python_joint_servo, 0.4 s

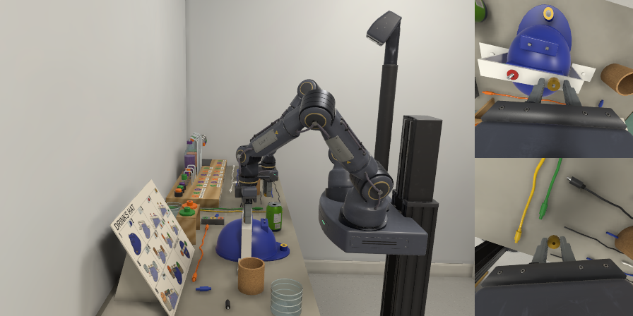R joints 33 29 8 114 -41 34 -23, 377 -366 69, 1 0 -100, 50 -86 0, 25. L joints 12 38 28 103 -46 57 -129, 459 158 141, 0 1 -100, -15 99 1, 38. Torso joints 531. Base. Camera 437 1487 648, 4 -98 -22, -100 -5 2
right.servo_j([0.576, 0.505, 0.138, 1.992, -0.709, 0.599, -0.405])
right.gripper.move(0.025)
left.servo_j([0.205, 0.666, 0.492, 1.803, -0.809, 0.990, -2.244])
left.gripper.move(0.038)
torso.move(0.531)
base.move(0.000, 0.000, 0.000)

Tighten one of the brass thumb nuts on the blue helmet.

right.servo_j([0.496, 0.499, 0.158, 2.022, -0.731, 0.622, -0.383])
right.gripper.move(0.000)
left.servo_j([0.208, 0.620, 0.517, 1.795, -0.770, 1.037, -2.271])
